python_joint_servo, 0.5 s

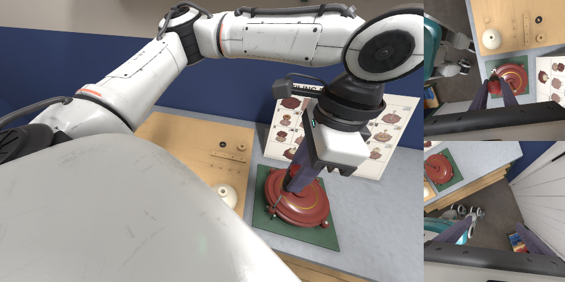R joints 18 132 14 105 -40 107 -159, 272 -380 430, 0 0 -100, 0 -100 0, 128. L joints 103 29 -85 111 105 -96 -153, 376 79 222, 0 -1 -100, 84 55 0, 31. Torso joints 356. Base. Head 49 46. Camera 122 61 526, 45 53 -72, 76 -65 0
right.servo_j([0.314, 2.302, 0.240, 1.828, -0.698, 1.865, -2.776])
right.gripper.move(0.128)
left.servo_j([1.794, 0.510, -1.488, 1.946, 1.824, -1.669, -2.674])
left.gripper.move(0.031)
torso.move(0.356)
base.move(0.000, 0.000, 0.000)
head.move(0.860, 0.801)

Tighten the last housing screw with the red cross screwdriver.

right.servo_j([0.314, 2.301, 0.239, 1.830, -0.698, 1.864, -2.776])
left.servo_j([1.845, 0.506, -1.529, 1.939, 1.853, -1.647, -2.185])
left.gripper.move(0.000)
head.move(0.858, 0.801)
